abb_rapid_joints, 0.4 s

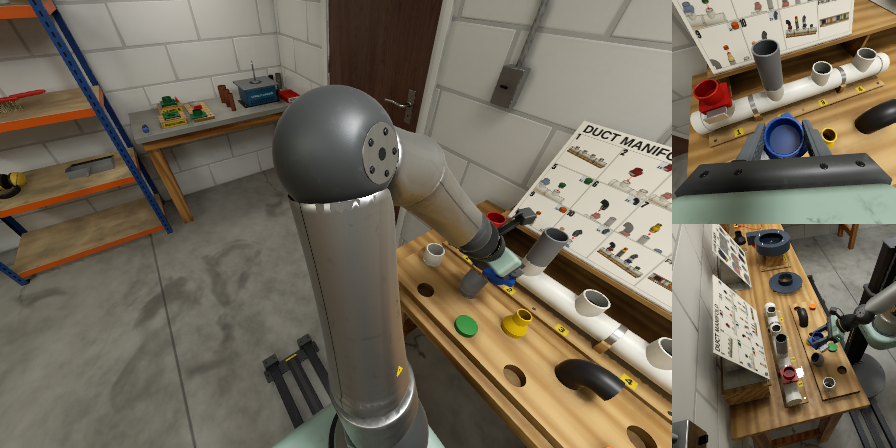R joints -16 19 -89 138 102 -9 115, 125 -440 157, -20 -72 -67, -96 27 0, 51. Torso joints 455. Base. Camera 1 105 646, 62 -39 -68, -54 -84 0
MoveAbsJ [-16.0,19.5,-89.3,138.4,101.7,-9.2,114.5], vmax, fine, tool0;
g_MoveTo 50.9;
Set_torso [455.4];
Set_base [0.0,0.0,0.0];

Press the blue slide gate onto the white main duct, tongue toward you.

MoveAbsJ [1.2,31.7,-92.9,136.4,109.8,22.5,92.6], vmax, fine, tool0;
g_MoveTo 40.7;
Set_base [0.1,0.0,0.0];
